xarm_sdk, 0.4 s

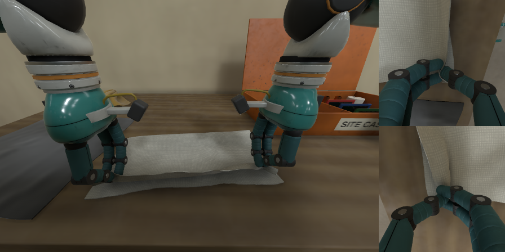R 386 -149 34, -1 1 -100, 100 -1 -1, 0, tips 0 1 141, 12 0 143, -12 5 146. L 356 140 36, 0 0 -100, -100 -1 0, 0, tips 0 5 143, 12 -6 144, -12 -6 144. Base. Head 0 28. Camera 196 0 215, 88 0 -47, 0 -100 0
right.set_servo_cartesian([386.5, -149.3, 33.8, -179.2, -0.4, 89.5])
right.set_gripper_position(0)
right.move_thumb(0.0, 0.7, 140.8)
right.move_index(11.5, 0.5, 143.2)
right.move_middle(-11.5, 5.3, 145.9)
left.set_servo_cartesian([356.0, 140.0, 35.5, 179.7, -0.2, -89.4])
left.set_gripper_position(0)
left.move_thumb(0.0, 5.2, 142.6)
left.move_index(11.5, -5.8, 144.1)
left.move_middle(-11.5, -5.8, 143.9)
base.move(0.0, 0.0, 0.0)
head.move(0.1, 28.0)

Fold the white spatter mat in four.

right.set_servo_cartesian([380.7, -149.2, 25.3, -179.2, 0.1, 89.5])
right.move_thumb(0.0, 15.5, 131.6)
right.move_index(11.5, -11.5, 137.0)
right.move_middle(-11.5, -12.2, 136.6)
left.set_servo_cartesian([350.4, 140.8, 26.0, 179.8, -0.2, -89.4])
left.move_thumb(0.0, -13.4, 131.1)
left.move_index(11.5, 9.0, 137.0)
left.move_middle(-11.5, 8.2, 137.0)
base.move(0.0, -0.2, 0.0)
